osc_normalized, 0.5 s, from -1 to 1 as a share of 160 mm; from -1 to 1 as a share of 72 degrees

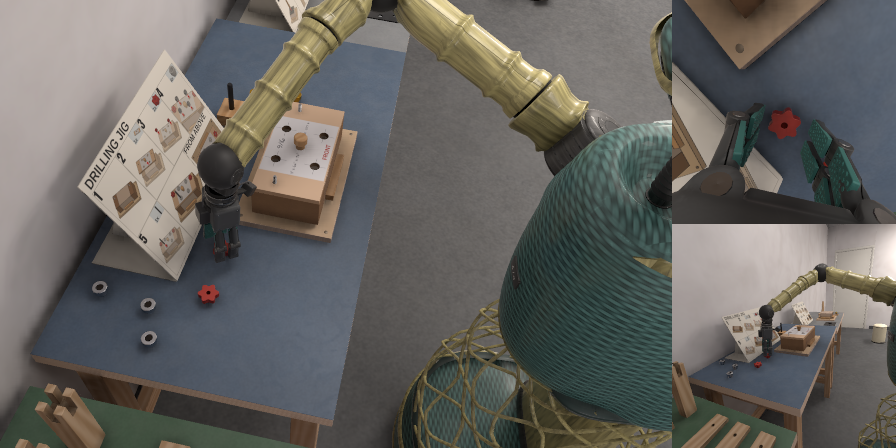R 784 -112 46, 7 5 -100, -51 86 0, 58. Base. Camera 560 636 1115, -2 -61 -79, -99 -7 7

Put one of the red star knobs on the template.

[-0.003, 0.002, -0.112, 0.000, 0.000, 0.000, -0.04, 0.000, 0.000, 0.000]
